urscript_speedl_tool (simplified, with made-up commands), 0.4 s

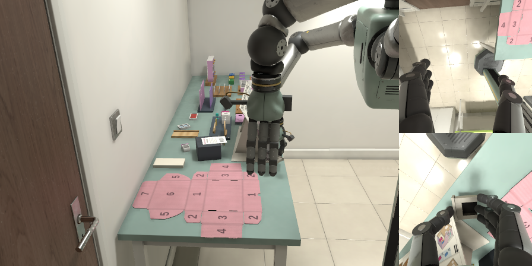R 290 747 1433, 0 100 0, -78 0 -63, 38, tips 0 -30 145, 23 30 147, 0 26 146, -23 30 147. L 127 374 741, 0 100 0, 25 0 97, 126, tips 0 76 145, 23 -74 147, 0 -74 147, -23 -74 147. Base. Camera 814, -2 40 92, 100 5 0

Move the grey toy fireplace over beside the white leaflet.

right: speedl(in_tool([-0.033, -0.035, 0.093, 0.00, 0.00, 0.09]), a=5)
right: rq_move(207)
right: set_thumb([0.000, 0.000, 0.000])
right: set_index([0.000, 0.000, 0.000])
right: set_middle([0.000, 0.000, 0.000])
right: set_ring([0.000, 0.000, 0.000])
left: speedl(in_tool([0.000, 0.001, 0.000, 0.00, 0.00, 0.00]), a=5)
left: rq_move(0)
left: set_thumb([0.000, 0.000, 0.000])
left: set_index([0.000, 0.000, 0.000])
left: set_middle([0.000, 0.000, 0.000])
left: set_ring([0.000, 0.000, 0.000])
set_base([0.000, 0.000, 0.000])
